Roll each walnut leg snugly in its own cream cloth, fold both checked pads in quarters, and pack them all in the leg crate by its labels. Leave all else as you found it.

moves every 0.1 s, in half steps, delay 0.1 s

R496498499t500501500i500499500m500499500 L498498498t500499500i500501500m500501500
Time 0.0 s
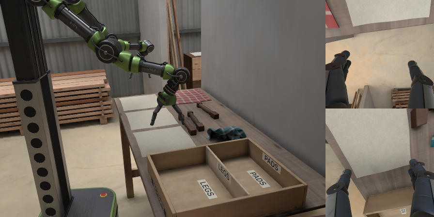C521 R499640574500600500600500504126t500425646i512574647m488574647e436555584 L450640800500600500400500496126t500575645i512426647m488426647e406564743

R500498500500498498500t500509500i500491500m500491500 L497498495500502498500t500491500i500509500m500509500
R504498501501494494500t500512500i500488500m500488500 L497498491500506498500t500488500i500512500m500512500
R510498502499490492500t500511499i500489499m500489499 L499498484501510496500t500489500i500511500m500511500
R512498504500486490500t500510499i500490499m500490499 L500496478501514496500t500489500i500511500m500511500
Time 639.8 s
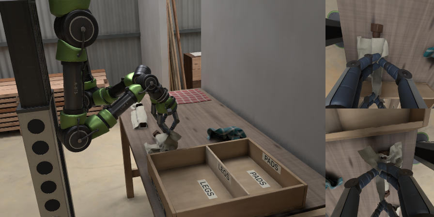C521 R500636540505600501403505476000t500492645i512504645m488504646e414615492 L492636573505600501596495526000t500505647i512493647m488495648e402616604

R496500490 L475504481502500496500
R494502489 L472508478502500496500
R494502489 L471512475500500496500
R495502487 L471514475500500496500
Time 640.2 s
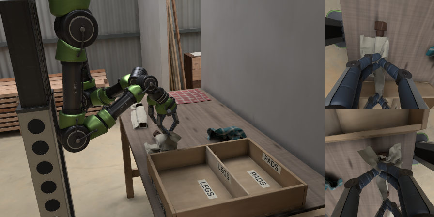C521 R500636539505600501403505476000t500492645i512504645m488504646e413615491 L489637570507600502596493526000t500505647i512493647m488495648e400616605

R496504488 L474516474500500496500
R496504488503500499500 L475518477498500495500
R495504487504500500500 L477522478498500495500
R494506489 L477524478496500494500
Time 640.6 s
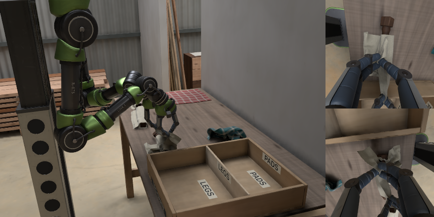C521 R499637537505600502403505476000t500492645i512504645m488504646e411614490 L485640566509600502596490526000t500505647i512493647m488495648e397616607

R494506489504500502500 L477526478496500494500
R494508489504500502500 L480528479496500494500
R496506490504500502500 L484528481496500494500
R497506492504500500500 L486526486
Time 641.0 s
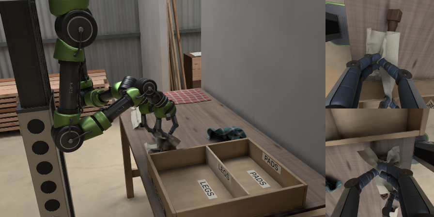C521 R498639535504600504403505476000t500492645i512504645m488504646e408614490 L482645562513599500596488527000t500505647i512493647m488495648e394616609

R498504495 L489518489
L494510493499500497500
R496500498
hold
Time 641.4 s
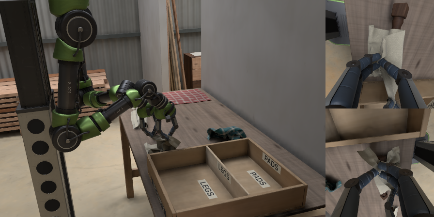C521 R498639534504600506403505476000t500492645i512504645m488504646e406613490 L480648560515599499595486527000t500505647i512493647m488495648e392616611

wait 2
Lt500492496i500505498m500506497
Lt500506499i500494500m500494499
Lt500522499i500480500m500483499
Lt500527499i500476499m500477499
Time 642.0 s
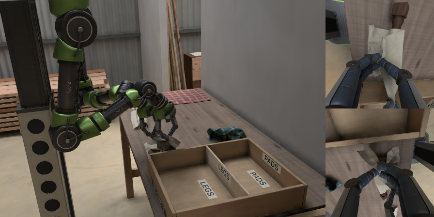C521 R498639534504600506403505476000t500492645i512504645m488504646e406613489 L480648560515599499595486527000t500506646i512493647m488494647e392616611

Lt500523500i500480500m500477500
hold
Lt500505500i500495500
hold
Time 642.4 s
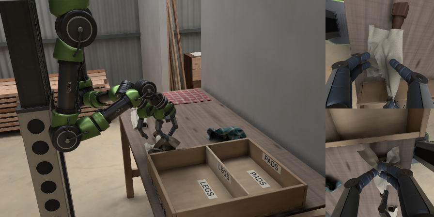C521 R498639534504600506403505476000t500492645i512504645m488504646e406613489 L480648560515599499595486527046t500533646i512469647m488470647e392616611

Lm500499500
hold
hold
L496500500
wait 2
L496498500
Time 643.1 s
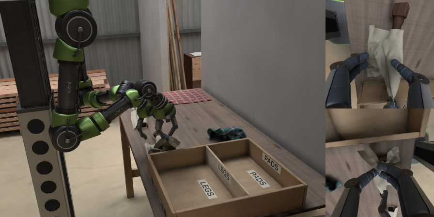C521 R498639534504600506403505476000t500492645i512504645m488504646e406613489 L480648560515599499595486527050t500534646i512467647m488467647e392616611

L496494500499500502500
L496488505
L498480510498500504500
L498476514500500504500
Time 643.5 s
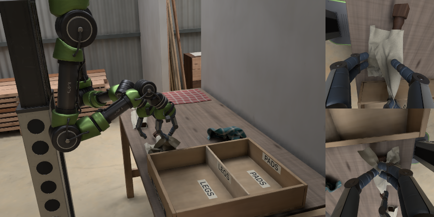C521 R498639534504600506403505476000t500492645i512504645m488504646e406613489 L480647561514599498595487527050t500534646i512467647m488467647e392616611

L499478519500500506500
L503486525
L512492535498500506500
L519500544498500506500
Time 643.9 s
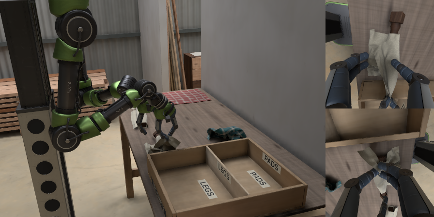C521 R498639534504600506403505476000t500492645i512504645m488504646e406613489 L480644564511599498596490527050t500534646i512467647m488467647e392616611

L527502550498500506500
L530504549500500506500
L526504541
L518504529
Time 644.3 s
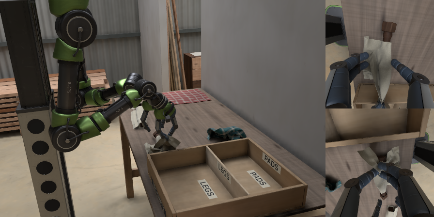C521 R498639534504600506403505476000t500492645i512504645m488504646e406613489 L485645572507600497596494527050t500534646i512467647m488467647e392616610

hold
L501500507500500500500
L499500502
hold
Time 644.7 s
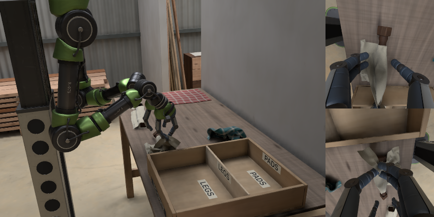C521 R498639534504600506403505476000t500492645i512504645m488504646e406613489 L486645575506600497596495527050t500534646i512467647m488467647e392616609

hold
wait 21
R494500498 L499498502
R489500495 L503500503
R481500492501500498500 L507500505499498502500
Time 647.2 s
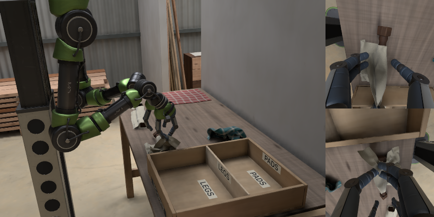C521 R498639534504600506403505476000t500492645i512504645m488504646e406613489 L487645575506600497596495527050t500534646i512467647m488467647e392616609

R475500488502500496500 L509502506501496503500
R471502486 L510504508501496503500
R471504486502500496500 L508506507501496503500
R471506486502500494500 L508506507501496503500
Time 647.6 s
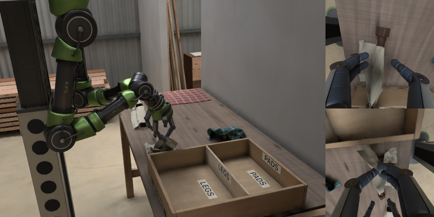C521 R495640532505600507403507476000t500492645i512504645m488504646e401612487 L488646576505600497596496528050t500534646i512467647m488467647e394616608

R473508487 L506508507503496503500
R473512487500500494500 L506510507503498503500
R473514487500500494500 L503512508503498503500
R473518487500500494500 L501512507502498505500
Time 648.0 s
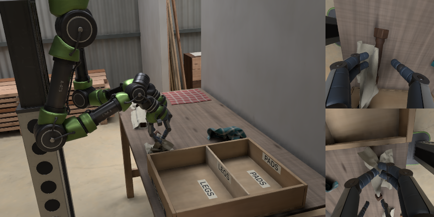C521 R490641530508599507403510476000t500492645i512504645m488504646e395609483 L489647577503600498595497530050t500534646i512467647m488467647e396616607

R475520488502500494500 L500512504502498505500
R480518492 L501512503
R485514494502500496500 L499510502
L499506502502500501500
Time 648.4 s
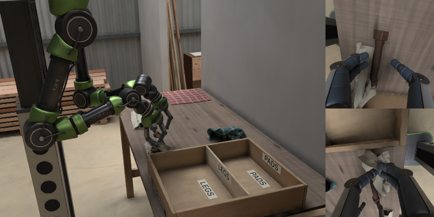C521 R487644528511599508404513476000t500492645i512504645m488504646e388605480 L490649578500600499595500531050t500534646i512467647m488467647e397616607

hold
hold
hold
hold
hold
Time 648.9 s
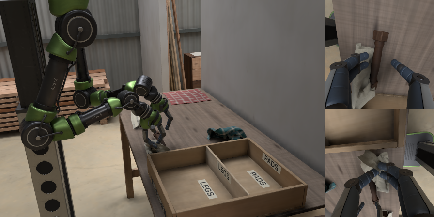C521 R486645527512599508404514476000t500492645i512504645m488504646e386604479 L490650578500600500595500531050t500534646i512467647m488467647e397616607

hold
L500500496t500498500i500501500m500501500
L500504489t500496499i500503499m500503499
L500510478500502500500t500496500i500504500m500503500
L501514472500504500500t500497500i500502500m500502500
L499518470500506500500t500495499i500504500m500504500
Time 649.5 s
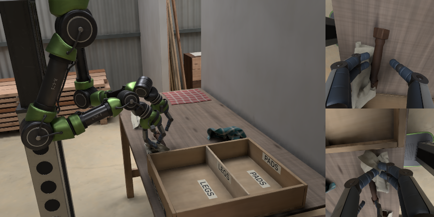C521 R486645527512599508404514476000t500492645i512504645m488504646e386604479 L490651576500600500595500531044t500531645i512470646m488469646e398616606

L499520471500506500500t500498500i500501500m500501500
L499524476500506500500t500496499i500504499m500503499
L499526480497506501500t500501500i500501500m500501500
L500528485
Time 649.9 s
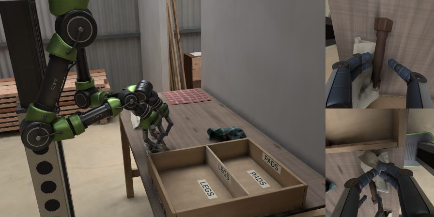C521 R486645527512599508404514476000t500492645i512504645m488504646e386604479 L490655571500600501596500527038t500527645i512473646m488472646e399616606

L500530489498504504500i500499501
L499534491i500499500
L500534494498502504500
L500530496
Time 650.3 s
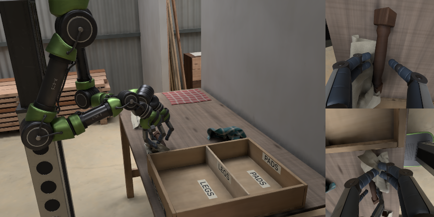C521 R486645527512599508404514476000t500492645i512504645m488504646e386604479 L490660569498600500597502525039t500529645i512472647m488472646e399616605

L501522498
L498514499499500502500
hold
hold
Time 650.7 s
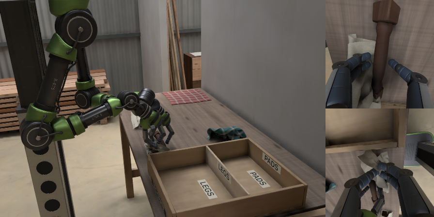C521 R486645527512599508404514476000t500492645i512504645m488504646e386604479 L491664569497600499597503525040t500529645i512472646m488472646e400616605

hold
Lt500497500i500504500m500504500
Lt500496500i500505500
Lm500504500
Lt500496500i500505500m500504500
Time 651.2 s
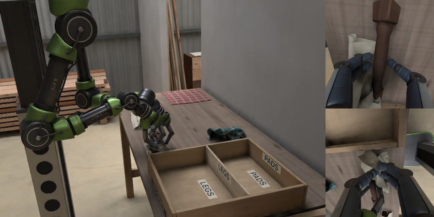C521 R486645527512599508404514476000t500492645i512504645m488504646e386604479 L491664569496600499597504525033t500526645i512475646m488475646e400616605

Lt500496500i500505500m500504500
Lm500504500
Lt500501500i500505500m500504500
Lt500499500i500501500m500501500
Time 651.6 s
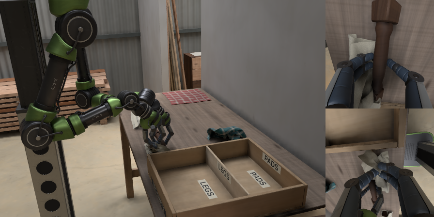C521 R486645527512599508404514476000t500492645i512504645m488504646e386604479 L491664569496600499597504525027t500523645i512480647m488479647e400616605

Lt500492498i500506498m500506498
Lt500484495i500510496m500510496
Lt500480492i500514495m500514495
Li500514495
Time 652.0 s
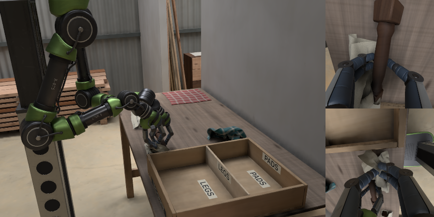C521 R486645527512599508404514476000t500492645i512504645m488504646e386604479 L491664569496600499597504525023t500522645i512482646m488481646e400616605

hold
Lt500490496i500508497m500509497
Lt500495499i500505499m500507499
Lt500496500i500504500
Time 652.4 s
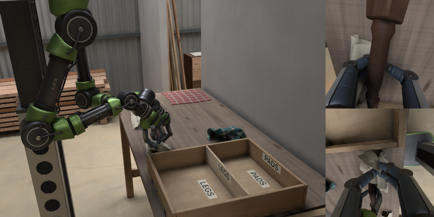C521 R486645527512599508404514476000t500492645i512504645m488504646e386604479 L491664569496600499597504525000t500504638i512495642m488493642e400616605

Lt500496499i500505499m500505499
Lt500494499i500506499m500506499
Lt500494498m500506498
Lt500493498i500506498m500506498
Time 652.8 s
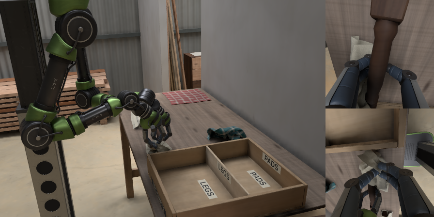C521 R486645527512599508404514476000t500492645i512504645m488504646e386604479 L491664569496600499597504525000t500503640i512496643m488495643e400616605

Lt500493497i500507497m500507497
Lt500493497
Li500508497
hold
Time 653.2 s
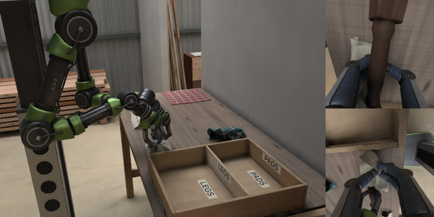C521 R486645527512599508404514476000t500492645i512504645m488504646e386604479 L491664569496600499597504525000t500503640i512497643m488496643e400616605

Lt500492497
Lm500507498
hold
Lt500496498i500505498m500505498
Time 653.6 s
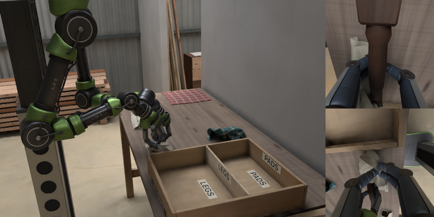C521 R486645527512599508404514476000t500492645i512504645m488504646e386604479 L491664569496600499597504525000t500502641i512497644m488496644e400616605

Lm500505498
Lt500500501i500502500m500501500
hold
Lt500498500i500503499m500502499
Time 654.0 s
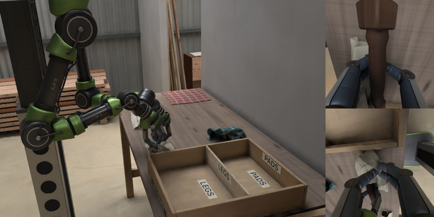C521 R486645527512599508404514476000t500492645i512504645m488504646e386604479 L491664569496600499597504525000t500504642i512496645m488496645e400616605

Lt500496499i500505499m500504499
Lt500494497i500506497m500505498
Lt500494497i500507497m500506498
Lt500493496i500507496m500506497
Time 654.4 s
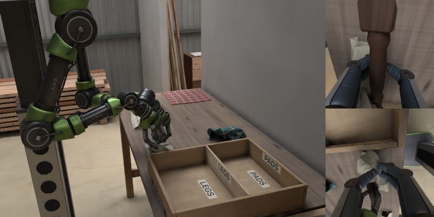C521 R486645527512599508404514476000t500492645i512504645m488504646e386604479 L491664569496600499597504525000t500503642i512496645m488496645e400616605

Lt500492496i500508496m500507497
hold
Lt500495498i500506498m500505498
Lt500499499i500502499m500501499
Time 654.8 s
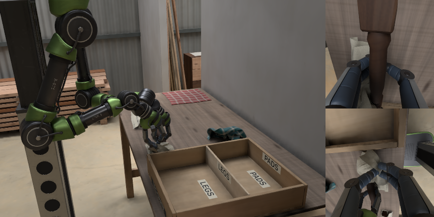C521 R486645527512599508404514476000t500492645i512504645m488504646e386604479 L491664569496600499597504525000t500503642i512497645m488496645e400616605

Lt500501500i500499500m500499500
Lt500502500i500498500m500498500
Lt500503500i500497500m500496500
Lt500505500i500494500m500495500
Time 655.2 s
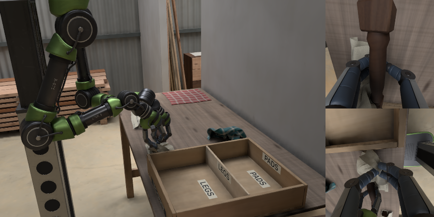C521 R486645527512599508404514476000t500492645i512504645m488504646e386604479 L491664569496600499597504525000t500505642i512495645m488495645e400616605

Lt500517502i500483501m500486501
Lt500525502i500480501m500479501
Lt500525502m500479501
Lt500519500m500484500
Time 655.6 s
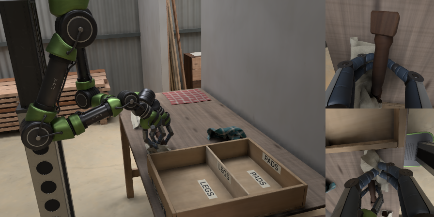C521 R486645527512599508404514476000t500492645i512504645m488504646e386604479 L491664569496600499597504525030t500525645i512478646m488478646e400616605

Lt500503500m500496500
Lt500495500m500503500
Lt500492501
hold
